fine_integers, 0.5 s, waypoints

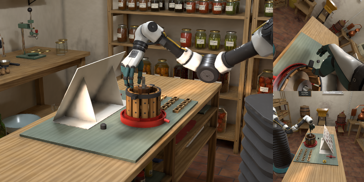R 524 -385 210, -1 -1 -100, 60 80 -1, 55, tips 15 12 125, 24 82 125, 7 82 125, -10 41 66, -21 39 60. Base. Camera 629 1142 639, -7 -95 -29, -100 7 0
52421,-38471,20956,-9857,-29783,145,5516,1477,1201,12455,2400,8210,12518,660,8224,12536,-972,4074,6570,-2144,3916,5971,0,0,0

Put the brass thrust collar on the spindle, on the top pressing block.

51985,-37271,25401,-17978,-25749,80,5611,1490,1123,12454,2397,8263,12517,656,8270,12533,-974,4077,6553,-2108,3913,5902,16,9,1
